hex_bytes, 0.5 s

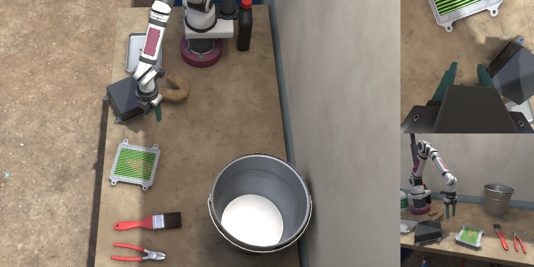R -181 1332 783, 0 100 1, -84 -1 55, 40. Camera 1437, -1 88 47, 100 1 0

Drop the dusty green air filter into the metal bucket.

A706249AD8097FF3EA804
